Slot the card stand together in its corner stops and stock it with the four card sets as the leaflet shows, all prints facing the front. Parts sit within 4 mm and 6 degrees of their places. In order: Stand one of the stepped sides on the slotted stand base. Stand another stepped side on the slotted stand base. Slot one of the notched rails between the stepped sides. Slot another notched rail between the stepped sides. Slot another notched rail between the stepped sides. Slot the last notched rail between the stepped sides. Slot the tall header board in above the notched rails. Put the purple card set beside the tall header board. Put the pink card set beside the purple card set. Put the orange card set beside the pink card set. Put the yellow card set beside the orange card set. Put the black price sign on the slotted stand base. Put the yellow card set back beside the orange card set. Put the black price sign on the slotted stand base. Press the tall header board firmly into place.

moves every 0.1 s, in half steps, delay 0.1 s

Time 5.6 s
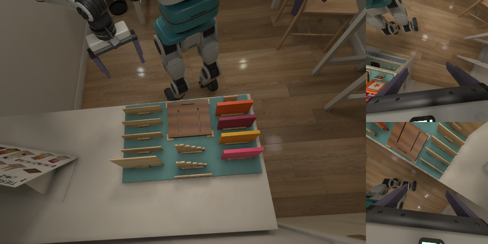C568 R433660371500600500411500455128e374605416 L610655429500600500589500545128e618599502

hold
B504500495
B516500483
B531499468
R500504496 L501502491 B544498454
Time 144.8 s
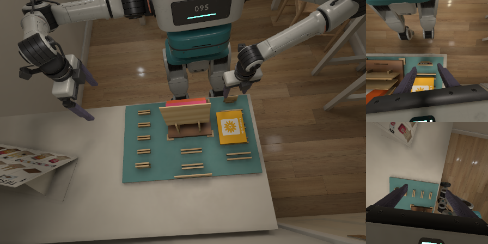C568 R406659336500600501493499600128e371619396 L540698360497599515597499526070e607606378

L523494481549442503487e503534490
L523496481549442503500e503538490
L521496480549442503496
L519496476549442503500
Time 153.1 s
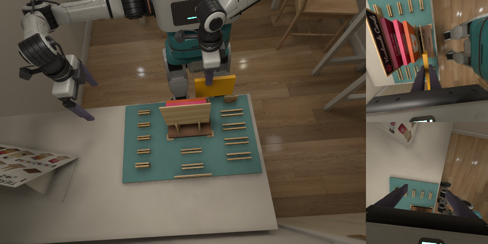C568 R406659336500600501493499600128e371619396 L508663353501600494494506600013e576575386

L400508488
L411508483e416518486
L434512475
L458512473
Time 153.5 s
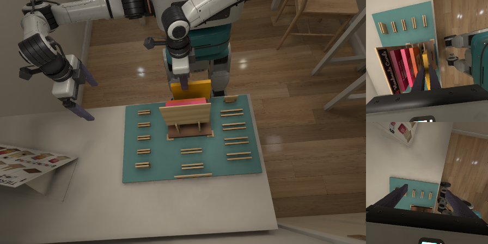C568 R406659336500600501493499600128e371619396 L487665350501600494494506600013e556578381

L483508478
L496502486
hold
L501500498
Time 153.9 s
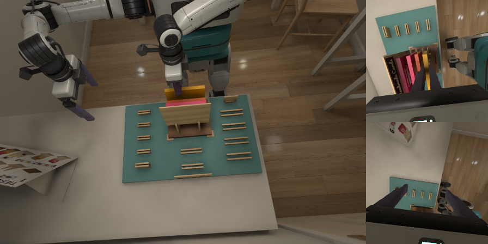C568 R406659336500600501493499600128e371619396 L483666346501600494494506600013e550581379

L501500498
hold
hold
hold
L500510500498500499500
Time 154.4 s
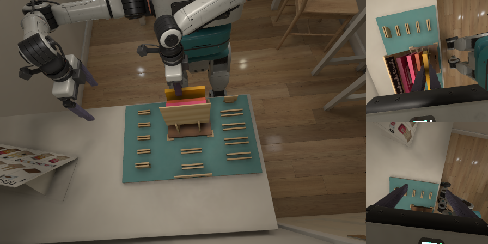C568 R406659336500600501493499600128e371619396 L483666346501600494494506600013e550582379

L501520498
L502524497498500499500
L502522497498500499500
L501518498
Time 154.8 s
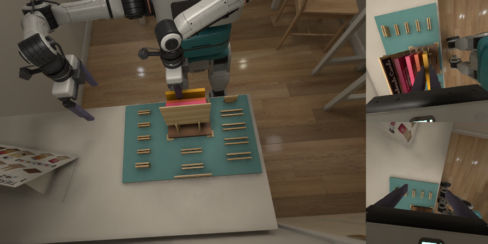C568 R406659336500600501493499600128e371619396 L483670346501600492494508600013e550582378

L500516500
L500514500
L500514500
L500514500
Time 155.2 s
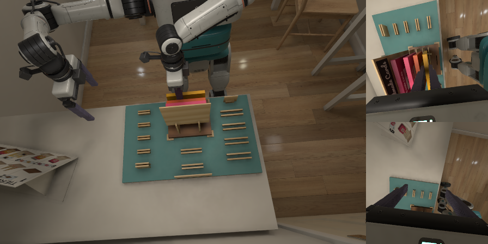C568 R406659336500600501493499600128e371619396 L483674346501600492494508599013e549584377

L500514500
L503512499
L502512501
L500512500
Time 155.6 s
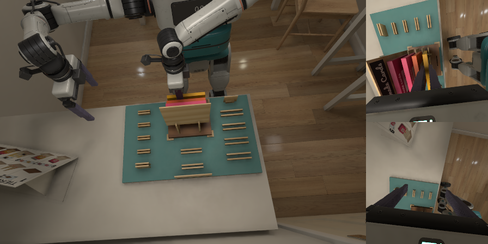C568 R406659336500600501493499600128e371619396 L484677346501600492494508599013e549585376

L500510500
L500506500
hold
hold
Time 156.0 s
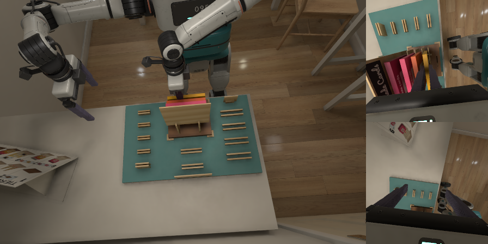C568 R406659336500600501493499600128e371619396 L484679346501600492494508599013e549585376

hold
L500500500
L500502500500500500510
L500502500500500500506
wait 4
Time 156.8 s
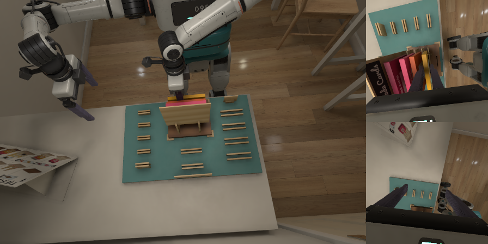C568 R406659336500600501493499600128e371619396 L484679346501600492494508599019e549586376

L500498500
L499478502
L500456504
L508444507501506498500
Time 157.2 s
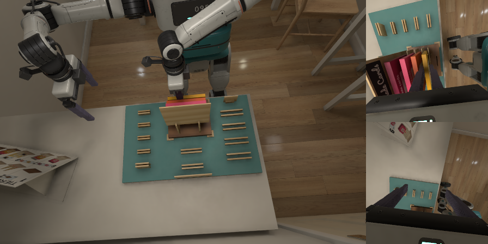C568 R406659336500600501493499600128e371619396 L484677346501600492494508600019e549585376

L517440510501516498507e524474519
L539452513501534498500
L560470521502550497513
L573488522504560498500
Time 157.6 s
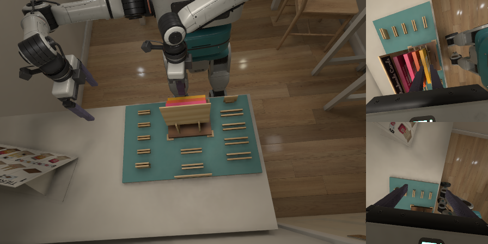C568 R406659336500600501493499600128e371619396 L488666348501600492508508599020e555580379

L576498521504566498506
L577504522502568497500
L577504522503566495507e581514504
L577504522505566496500e579518507
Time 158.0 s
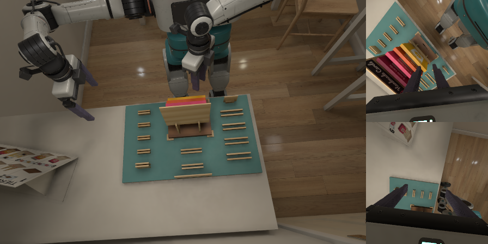C568 R406659336500600501493499600128e371619396 L504664353499600493553506584038e575581379

L577504522505566496508e580524510
L578510520503568495500e579530511
L577522522503566495512e574534513
L572544519505560496500e568542510
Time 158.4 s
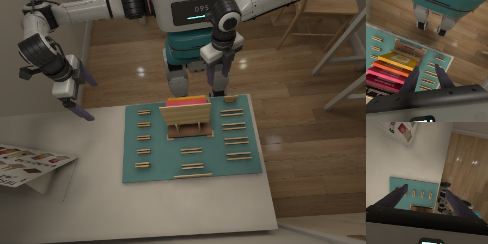C568 R406659336500600501493499600128e371619396 L521666358499600496588503548053e593586381

L565566515504554498512e560550505
L548586509502538497500e538548494
L529596505501522498500e516546484
L513600501501510498500e502542476
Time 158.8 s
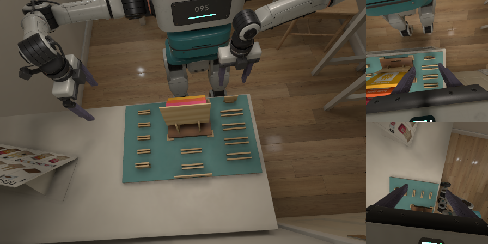C568 R407659336500600501493499600128e371619396 L535679361500600498599500511077e606597383

L505594499
L503576499
L501552498
L501530498
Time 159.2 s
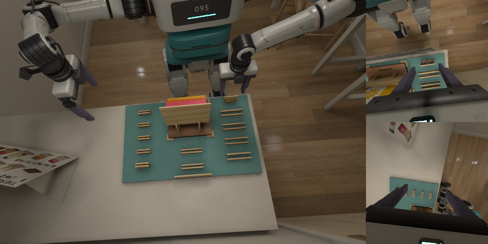C568 R406659336500600501493499600128e371619396 L537699361501600499600499506077e606606377

L501512498
hold
L500500500
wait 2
L502512501
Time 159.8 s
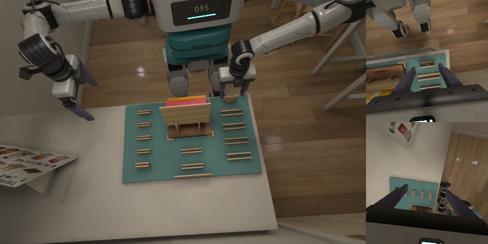C568 R406659336500600501493499600128e371619396 L537703361501600498600500507077e605608376

L502524501
L502526501
L500522500497500501500
hold
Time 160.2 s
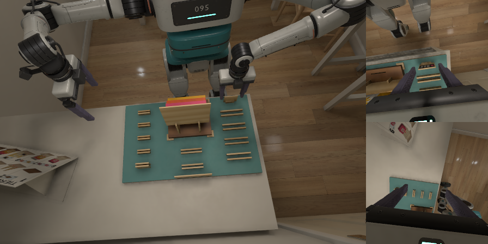C568 R406659336500600501493499600128e371619396 L538707361500600499600500507077e605610375

L500504500
hold
L500500500500500500460
L500500500500500500460
L500500500500500500460
hold
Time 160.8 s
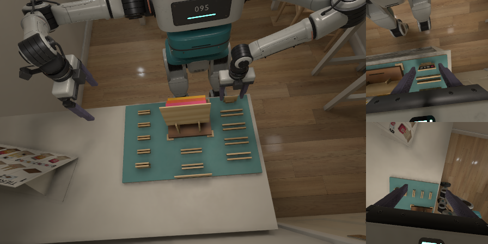C568 R406659336500600501493499600128e371619396 L538709361500600497600500507077e605611375

L500500500500500500460
L500500500500500500490
L500500500500500500490
L500500500500500500490
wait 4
L500480500
L500456500e504472514
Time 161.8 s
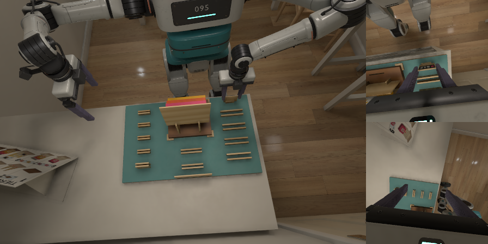C568 R406659336500600501493499600128e371619396 L538709361500600497600500507059e605611375

L496434500e503462518
L488422500e497460517
L470428499e484464504
L454444496e460470488
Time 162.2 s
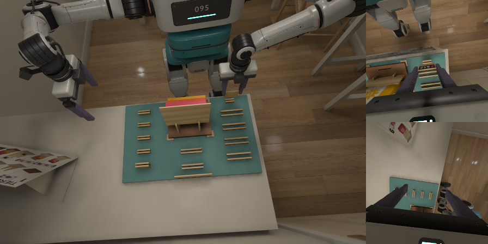C568 R406659336500600501493499600128e371619396 L536696361500600497600500507059e606604378

L432472493e436480472
L413494493e419492460
L403508492e409502458
L403512492e407506464
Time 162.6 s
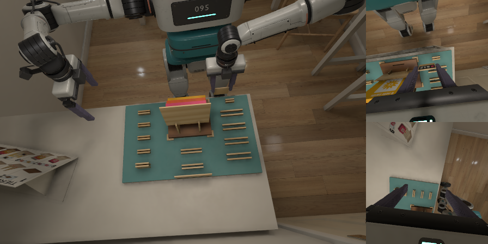C568 R406659336500600501493499600128e371619396 L522688360501600498600499507059e593599373

L403516492e409510470
L405518493e410514475
L410522491e416520481
L421526493e426522487
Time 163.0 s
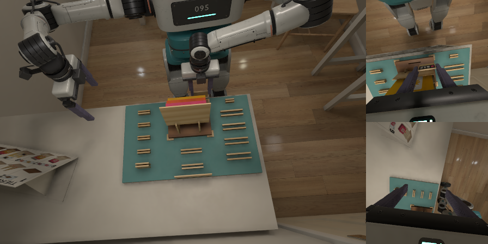C568 R406659336500600501493499600128e371619396 L501692358501600498600499507059e572601366

L447530495e449522491
L474530497e474518494
L492518498e490510497
L498506499e498502499
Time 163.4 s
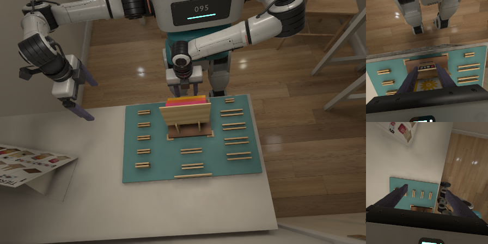C568 R406659336500600501493499600128e371619396 L489698357501600497600499507059e559606363

Le500500500
hold
hold
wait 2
L502510501
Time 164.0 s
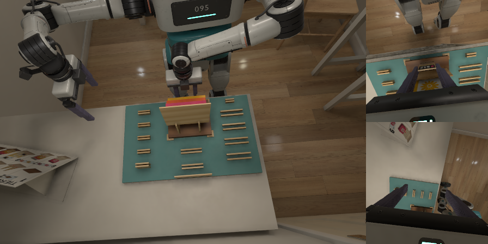C568 R406659336500600501493499600128e371619396 L489699357500600497600500507059e559606363

L502520501
L500522500502502501500
L500520500
L500516500500500500500
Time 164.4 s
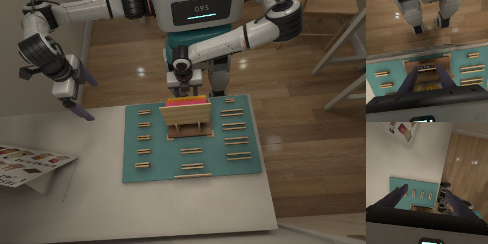C568 R406659336500600501493499600128e371619396 L489702357500600498600500506059e559608363

L500512500
L500510500
L500510500
hold
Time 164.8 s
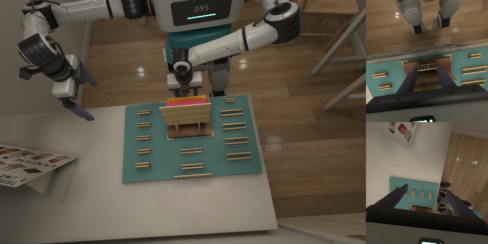C568 R406659336500600501493499600128e371619396 L489705357500600498600500506059e558610362

hold
hold
L502506501
L502510501
L500512500
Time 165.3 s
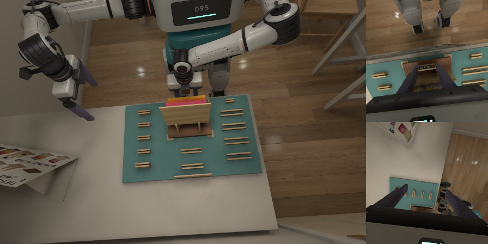C568 R406659336500600501493499600128e371619396 L489706357500600498600500506059e558610362

L500512500
L500508500
hold
hold
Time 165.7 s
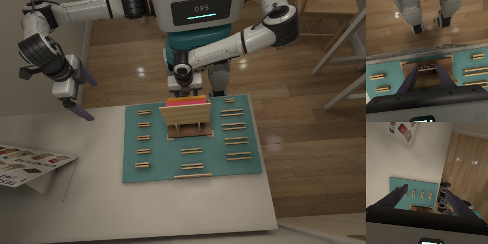C568 R406659336500600501493499600128e371619396 L489708357500600498600500506059e558611362

L502502501500500500511
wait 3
L500502500
hold
L498490499
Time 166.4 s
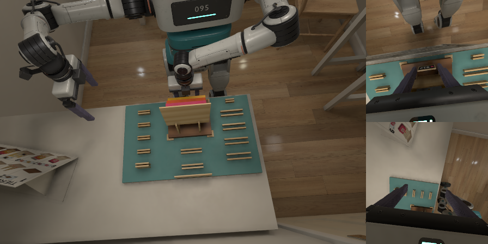C568 R406659336500600501493499600128e371619396 L489708357500600498600500506070e558611362

L500470500
L506450501500500500503
L515438502
L533434499500500500513e540458514
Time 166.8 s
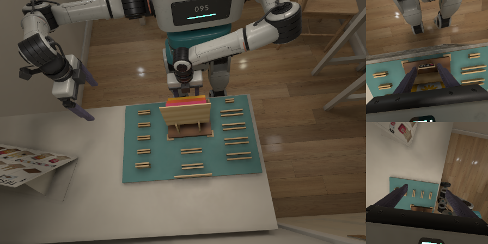C568 R406659336500600501493499600128e371619396 L489702357500600498600500506070e560608363

L556434500
L573438501500500500514
L582444502
L585450501501500498510
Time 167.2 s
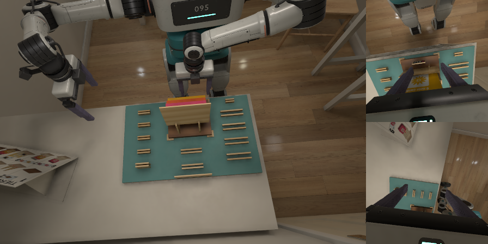C568 R406659336500600501493499600128e371619396 L500688357499600497600501506094e573600366

L581454501
L582458502501500498511e577484538
L587458502e578486545
L584460503501500498510e575494546
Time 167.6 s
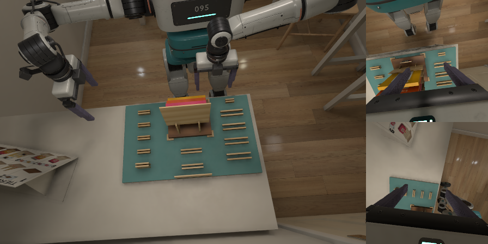C568 R406659336500600501493499600128e371619396 L518677357499600497600501506115e591596374

L581464501e569500545
L564474501501500498503e552502537
L544490500
L523502500
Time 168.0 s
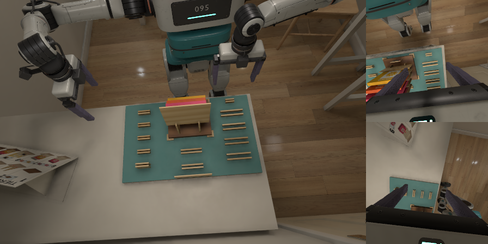C568 R406659336500600501493499600128e371619396 L534670358499600497600501506128e607596384

L510506499
L503506499
hold
hold
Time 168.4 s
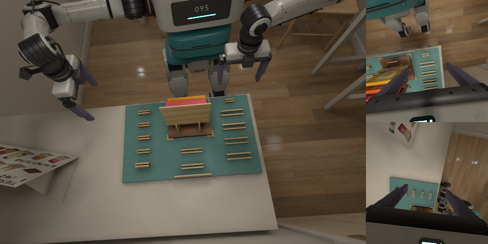C568 R406659336500600501493499600128e371619396 L539670358500600497600500506128e609597385

hold
R518514501501500498468
R541530501500500496460e502496497
R566544494501500482460e501498498
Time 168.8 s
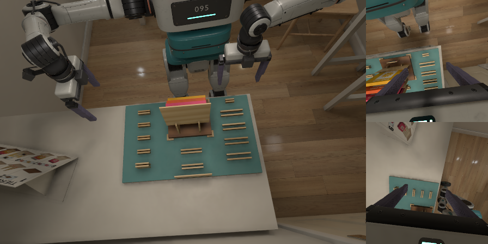C568 R409662336501600501493499600128e371620395 L539671358500600497600500506128e609597385

R584554487501500466460
R590556481503500451460
R589550475504500438460
R580540470504500430460
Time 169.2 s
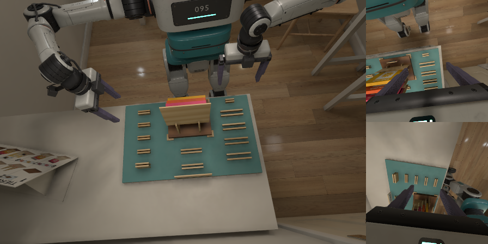C568 R427673333529596504492499600088e371621395 L539671358500600497600500506128e609597385

R574532469503502428460
R576528468503502428460
R584530468503502432460
R590532474500502444469
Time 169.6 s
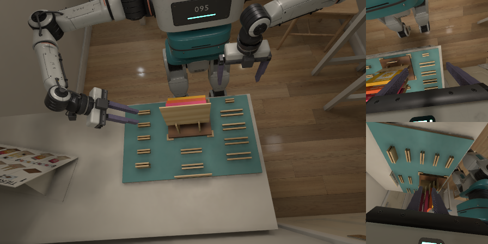C568 R444680327573568507492498600022e371627394 L539671358500600497600500506128e609597385

R590532481499504458500e518512462
R575526491500502477500e515508467
R553518496499502490500e510510478
R530510501e505504491
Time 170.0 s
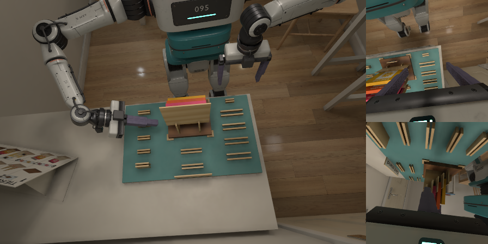C568 R462686324588548507493499600000e374630385 L539670358500600497600500506128e609597385

R512502500
hold
R500500500
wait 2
R506500501
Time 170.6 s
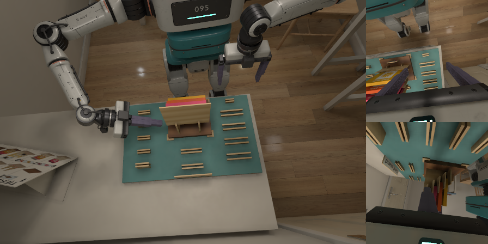C568 R465687324588547506494500600000e375630384 L539671358500600497600500506128e609597385

R513500501
R515500502
R512500500
R507500500
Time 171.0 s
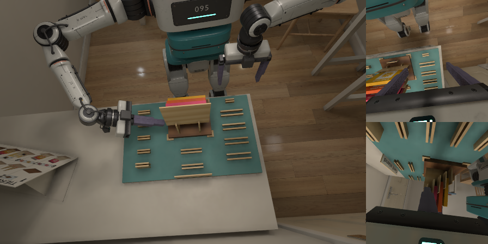C568 R467687324588547506494500600000e375630384 L539671358500600497600500506128e609597385

R506500501
hold
R504500500
hold
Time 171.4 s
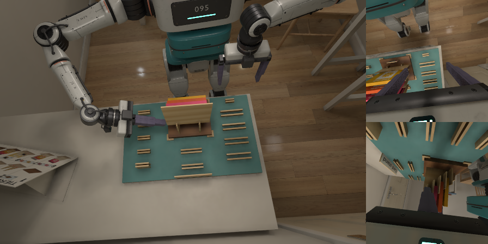C568 R468687324588547506494500600000e375630383 L539671358500600497600500506128e609597385

hold
hold
R498500499
R496498500
R493498500
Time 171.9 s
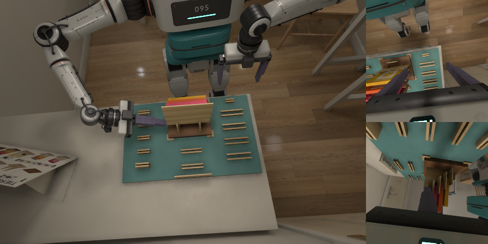C568 R468687324588547506494500600000e376630383 L539671358500600497600500506128e609597385

R491496499
R485494498
R479492500
R473490498
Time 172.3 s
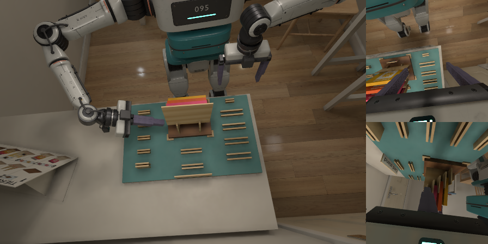C568 R467686324588547506494500600000e375630384 L539671358500600497600500506128e609597385

R471488497
R476490498
R484494500
R493496500
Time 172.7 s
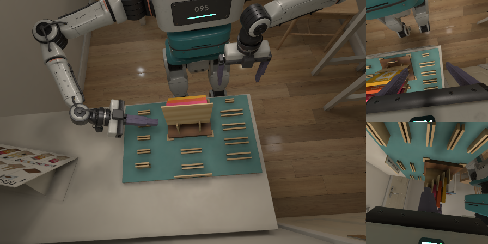C568 R460684323588547505494500600000e374630386 L539671358500600497600500506128e609597385

hold
R500500500
hold
R500498500 L500500500500500500460
R498482499500500507500 L500500500500500500460
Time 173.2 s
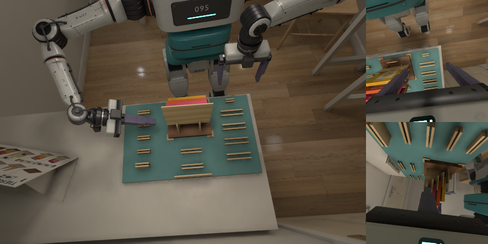C568 R459683323588547506494500600000e374630387 L539671358500600497600500506128e609597385

R494462499499500513510 L497502501500500500460
R492440498500500521508 L486514501500500504500
R491422499498500527511 L471530502501500510500
R489412498498500531500e506456497 L455548502503500515460
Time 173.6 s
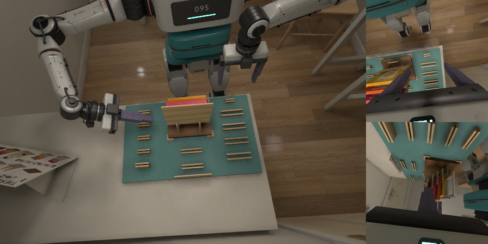C568 R458673323582557505494500600000e373627388 L536673358498600498600502506103e609597385

R491408499500500532509e514444487 L443560499501498519460
R497408498499498534500 L434566498500498521460
R505412499498498538503 L430566496501500519460
R523418500497500545500 L431562492501500514460
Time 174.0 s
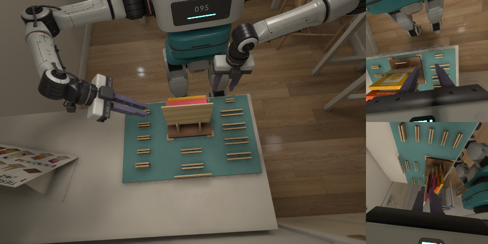C568 R456653323565576504493500600019e376616386 L524686358485599499599515506044e606604378

R539428500498500547500 L435556488499500509464e455524462
R559450502497500549500 L450542487
R574472504498500547500 L467528490
R583492505497500545500e616422456 L482516494
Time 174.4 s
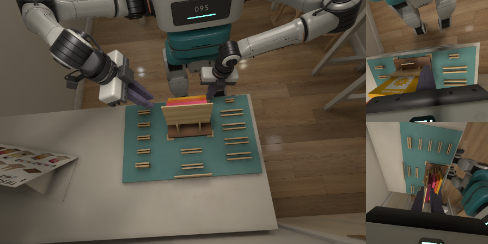C568 R466640323533594502494500600019e391597376 L511697356480598499598520506000e597610370

R585504506497500540500e621434464 L495508497
R576516505497500533500
R561526503498500527500
R534534501498500515500
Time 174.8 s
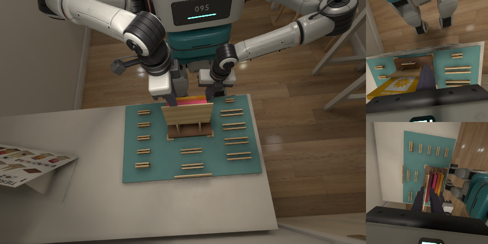C568 R483641324505600501494500600019e416584367 L510698355480598499598521506000e594611369

R513534501
R502524501
R500512500
hold
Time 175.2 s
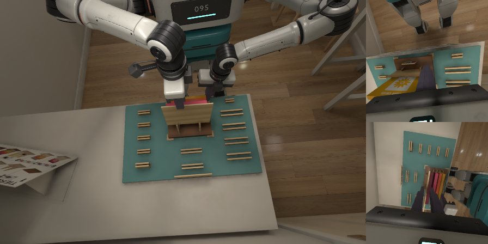C568 R486647324500600500494500600019e423583365 L510698355480598499598521506000e595611369

hold
hold
L501500491
L503500483
